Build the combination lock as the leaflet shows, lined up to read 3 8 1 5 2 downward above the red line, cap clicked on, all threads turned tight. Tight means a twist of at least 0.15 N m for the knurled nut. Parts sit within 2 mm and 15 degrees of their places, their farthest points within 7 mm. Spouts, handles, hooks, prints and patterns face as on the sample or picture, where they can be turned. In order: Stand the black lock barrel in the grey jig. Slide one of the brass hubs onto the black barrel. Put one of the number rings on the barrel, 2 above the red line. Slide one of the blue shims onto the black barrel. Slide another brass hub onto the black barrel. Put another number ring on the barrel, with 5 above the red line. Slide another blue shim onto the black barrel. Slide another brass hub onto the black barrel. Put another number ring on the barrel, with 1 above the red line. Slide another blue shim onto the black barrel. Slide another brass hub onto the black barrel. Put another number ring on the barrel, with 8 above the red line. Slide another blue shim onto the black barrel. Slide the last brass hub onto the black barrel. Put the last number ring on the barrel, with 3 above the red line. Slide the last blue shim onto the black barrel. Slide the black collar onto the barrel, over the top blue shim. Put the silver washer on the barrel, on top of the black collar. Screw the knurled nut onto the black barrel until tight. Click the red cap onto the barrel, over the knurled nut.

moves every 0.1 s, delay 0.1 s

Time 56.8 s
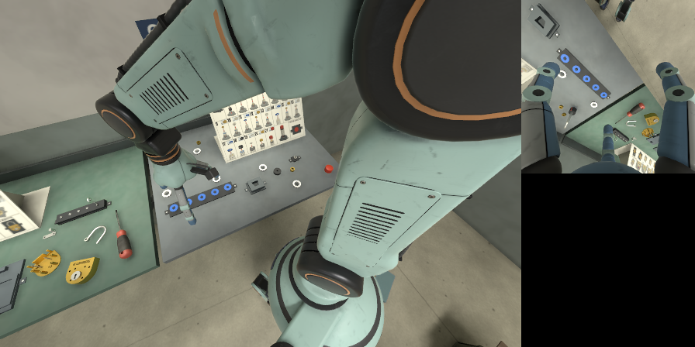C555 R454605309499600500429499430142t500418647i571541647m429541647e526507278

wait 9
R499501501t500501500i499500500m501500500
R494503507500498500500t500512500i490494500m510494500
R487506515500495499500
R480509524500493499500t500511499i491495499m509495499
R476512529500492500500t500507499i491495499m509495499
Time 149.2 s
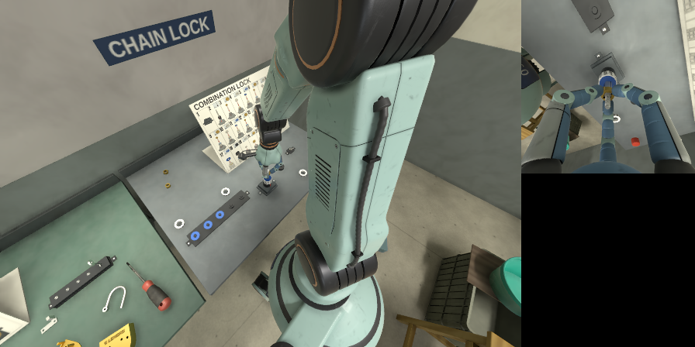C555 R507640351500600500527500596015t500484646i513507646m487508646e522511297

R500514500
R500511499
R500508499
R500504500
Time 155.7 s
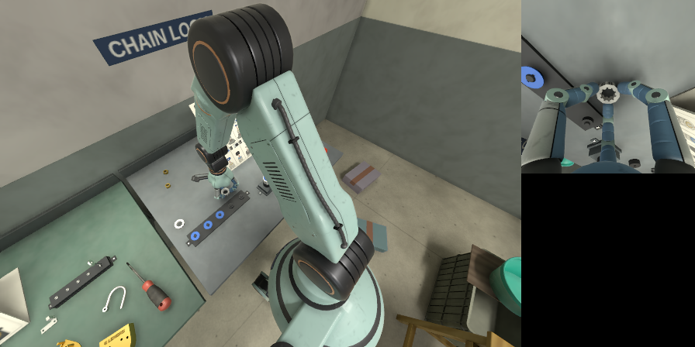C555 R463664344500600500533500595030t500477646i521512646m481511646e494528312

hold
Ri482491491
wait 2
R501489500
R503478501500499500500
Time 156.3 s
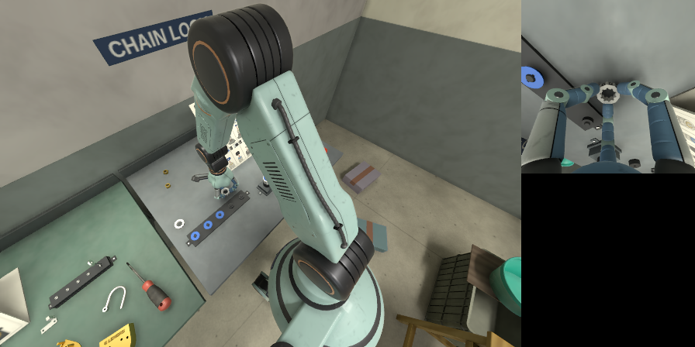C555 R463663344500600500533500595030t500477646i521512646m481511646e495526311

R515468503500496500500
R530462505500491499500
R542460507500487499500
R548462508500485500500
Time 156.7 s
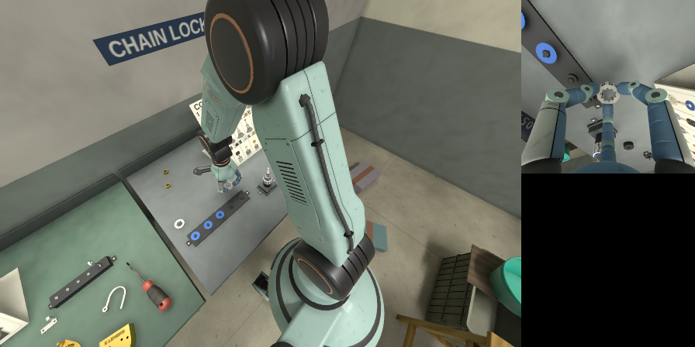C555 R470651345500600500526500597030t500477646i521512646m481511646e504519306

R552462508499484500500
R552464508499483499500
R548469507500484499500
R542476506500486499500
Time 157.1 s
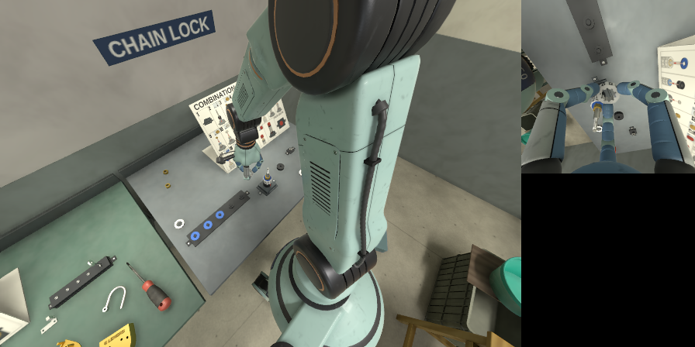C555 R492634348499600500502500600030t500477646i521512646m481511646e519511294

R533488505500489499500
R522501504500493499500
R511510503500496499500
R503514501
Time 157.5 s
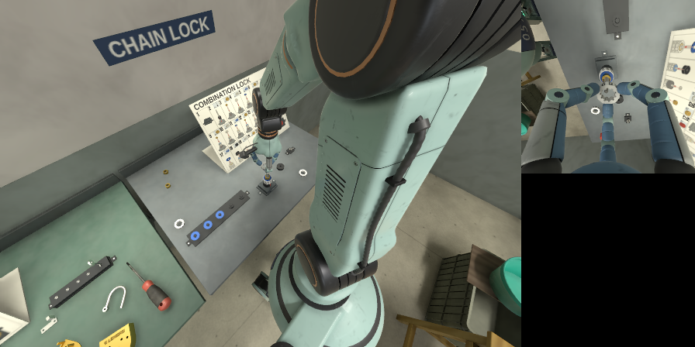C555 R507629351499600500485500599030t500477646i521512646m481511646e524509290

R500510500500500499500
R500504499500500499500
hold
hold
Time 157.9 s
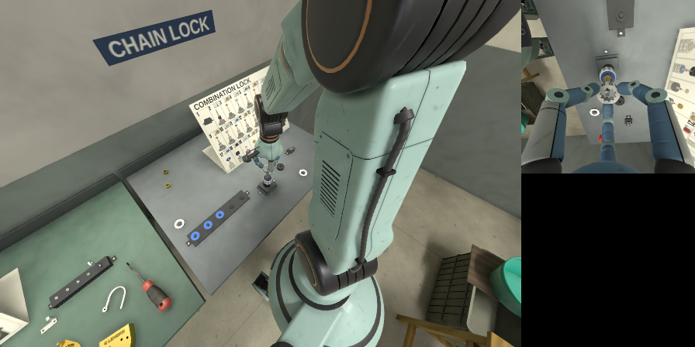C555 R507633350500600500484500599030t500477646i521512646m481511646e523509292

hold
hold
Ri482491491m519491491
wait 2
R502508502494501506500
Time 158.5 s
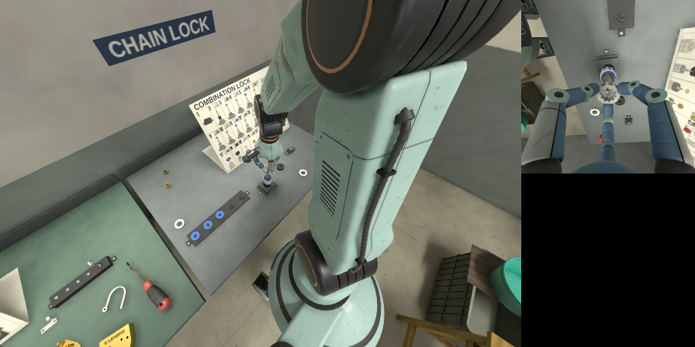C555 R507633350500600500484500599030t500477646i521512646m481511646e523509292

R504515504489501511500
R505520505489501510500
R503521502492501507500
R501517500
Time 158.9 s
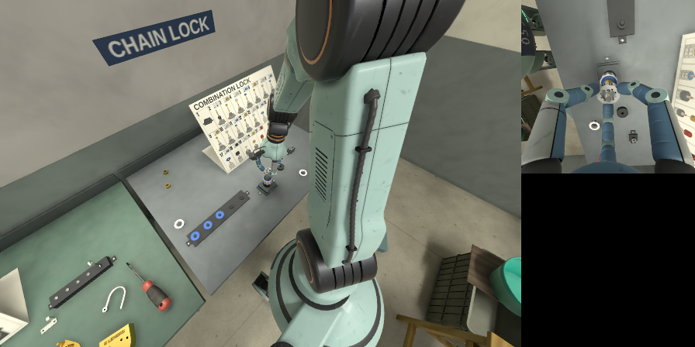C555 R508639351487598487485511598030t500477646i521512646m481511646e523512301

R500511499
R498506498
R497503497
R497502497504500497500
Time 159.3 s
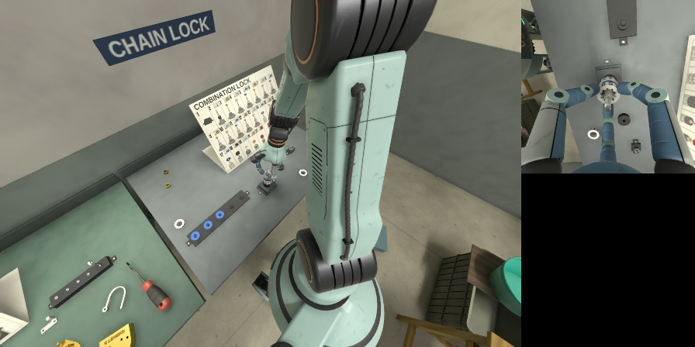C555 R508644351486598485485513598030t500477646i521512646m481511646e522515307

R498502498508500493500
R498502498509500491500
R498503499509500491500
R499502499506500494500
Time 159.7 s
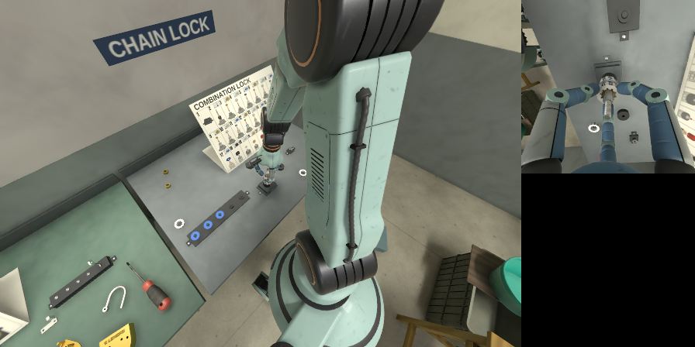C555 R507645350496600496486503599030t500477646i521512646m481511646e521513304

Ri481492491
R500500500
hold
hold
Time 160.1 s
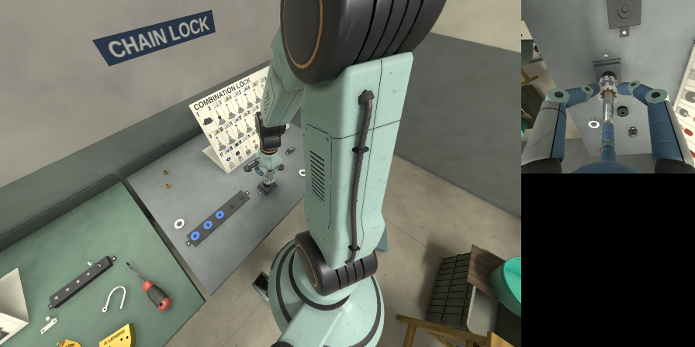C555 R507645350500600500486500599030t500478646i520512646m481511646e520513302

R500502500
R501504500
hold
R500501500
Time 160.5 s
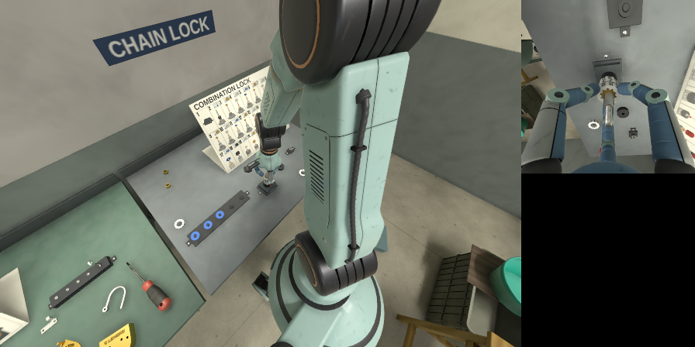C555 R507646350500600499486501599030t500478646i520512646m481511646e520513302

hold
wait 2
Rt500506497i490495496m510495496
Rt500501500i499500500m501500500
Rt500498500i502501500m498501500
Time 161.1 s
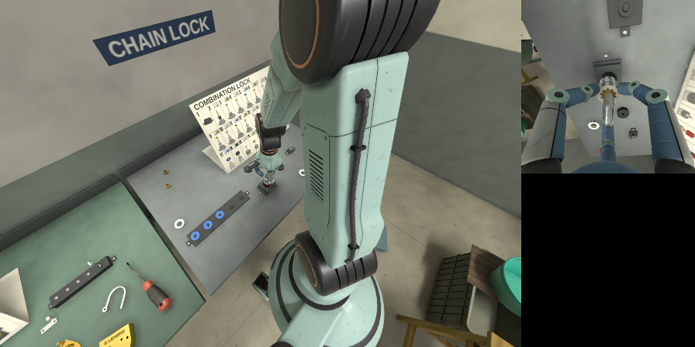C555 R507646350500600500486500599032t500477646i521513646m479512647e520513303

Rt500496500i503502500m497502500
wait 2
Rm498501500
Rt500499500i501500500m498501500
Rt500498501
hold
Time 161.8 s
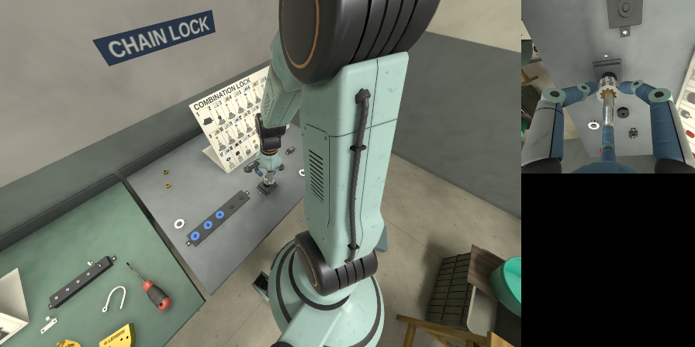C555 R507646350500600500486500599040t500472646i524514646m476514647e520513303

hold
R500490501
R500479501
R500466500
R499458499
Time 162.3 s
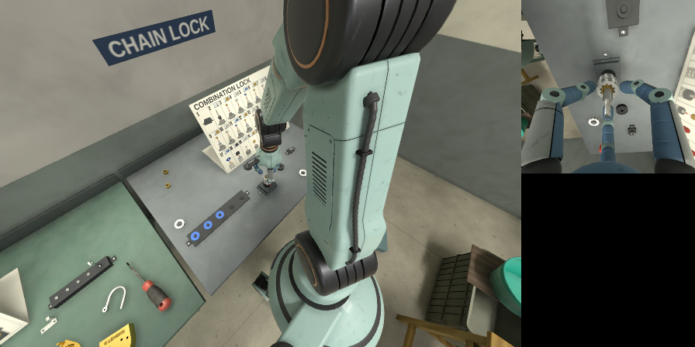C555 R507640351500600500486500599041t500471647i524514646m475514647e522511295

R496462497
R490472493500499500500
R477488485500497500500
R465503477500496499500
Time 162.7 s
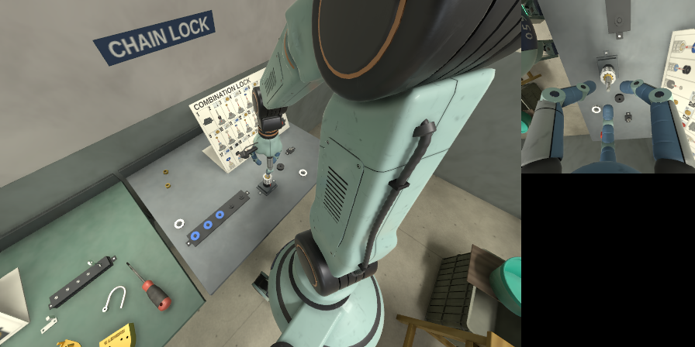C555 R504625348500600500485500599041t500471647i524514646m475514647e525508285

R459517472500496500500
R457527469500495501500
R459533468500495501500
R459536468499495501500
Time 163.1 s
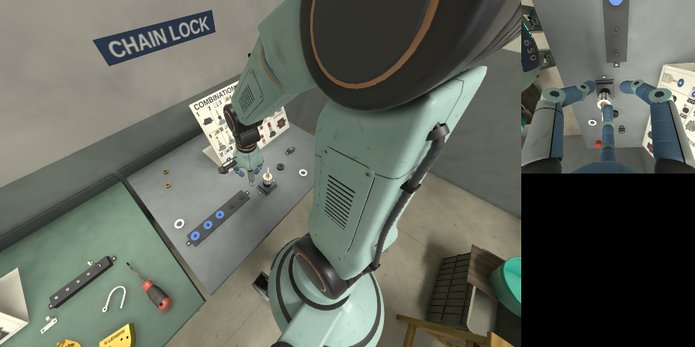C555 R486633336500600501478499598041t500471647i524514646m475514647e520509288

R459537469499495501500
R461536470500495501500
R466532473500495501500
R472527477499496501500
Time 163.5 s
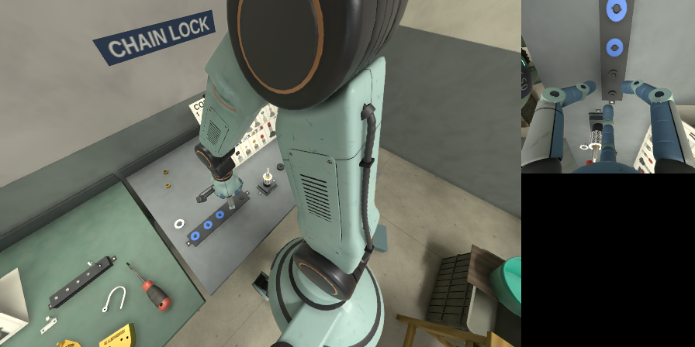C555 R469649323501600501471500596041t500471647i524514646m475514647e505515295

R480520484499497501500
R487513491
R494506496500499501500
R498502498
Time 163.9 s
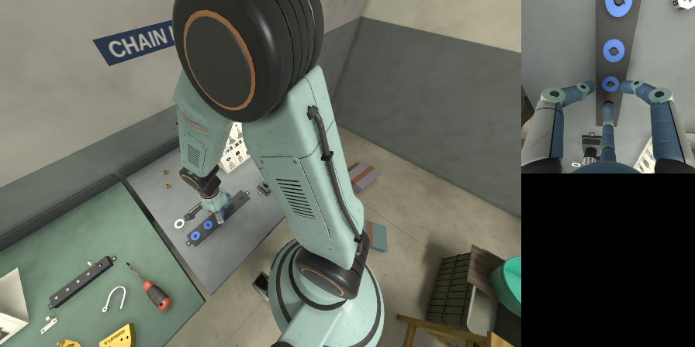C555 R461656317500600500467500594041t500471647i524514646m475514647e498519296

hold
hold
hold
hold
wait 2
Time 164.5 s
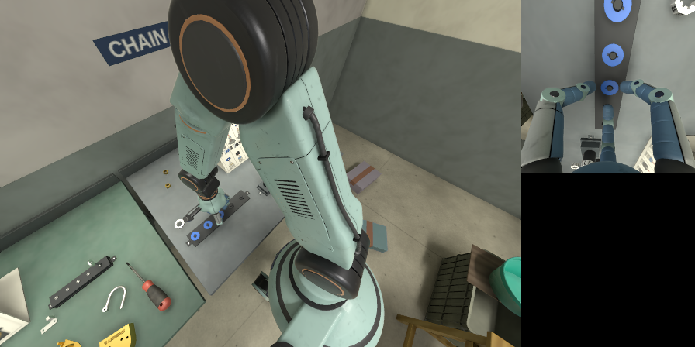C555 R461656317500600500467500594041t500471647i524514646m475514647e498519296

R500506502
R500511504500501500500
R499512503
R499510501
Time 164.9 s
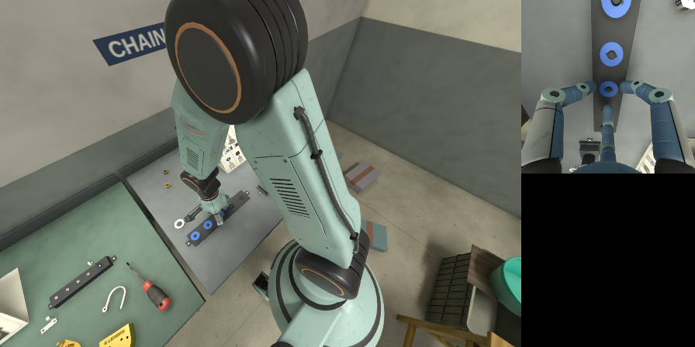C555 R461659318500600500468500595041t500471647i524514646m475514647e496520298

hold
R500501500
hold
hold
Rt500505500i497498500m505497500
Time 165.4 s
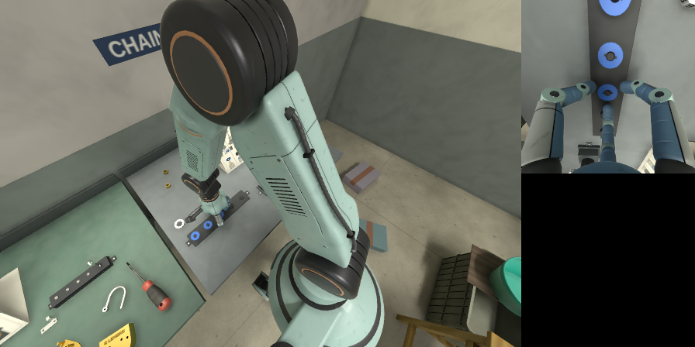C555 R461661318500600500468500595041t500471647i524514646m475514647e494521299

hold
Rt500505500i497498501
Rt500505500i496498501m505497500
Rt500505500i496498500m505497500
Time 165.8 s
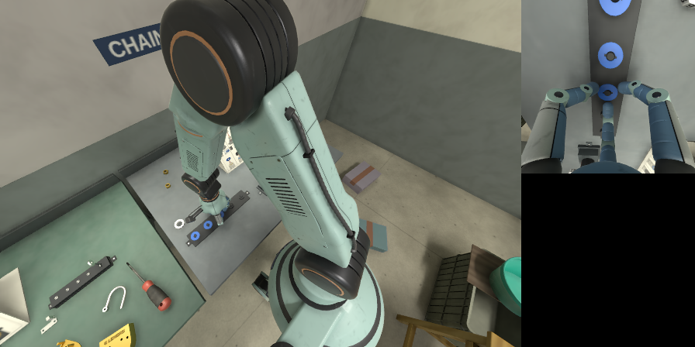C555 R461661318500600500468500595032t500476647i522513647m480512647e494521299

Rt500505500i495497500m505497500
Rt500505500i495497500m505497500
Rt500500499i495497500m501500500
Rt500502499i497498498m504498498
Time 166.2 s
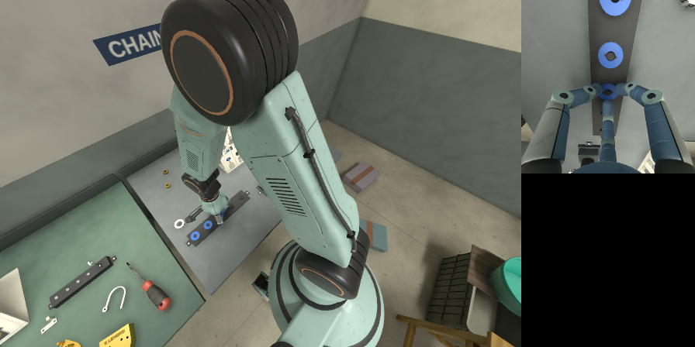C555 R461661318500600500468500595020t500482647i516510647m485509647e494521299

Rt500507498i492495496m509495496
Rt500508497i492495495m510494495
Rt500507498i491495496
Rt500508497i490494495m511493495
